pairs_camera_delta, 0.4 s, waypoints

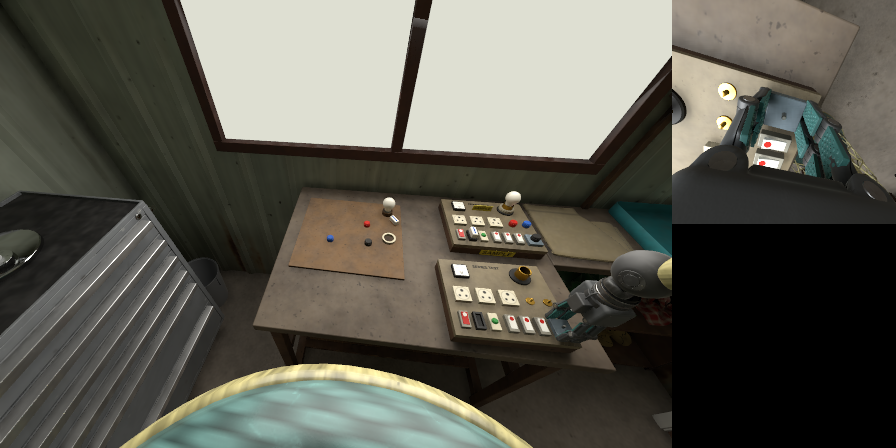R 572 254 623, 1 70 71, -10 71 -70, 44. Base. Camera 691, 0 -71 -71

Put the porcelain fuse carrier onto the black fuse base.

position x=-1 y=-4 z=-3 rotation rx=+0.0 ry=+0.0 rz=+0.1 grip=+11 | base forward=+0 left=+0 turn_left=+0.0
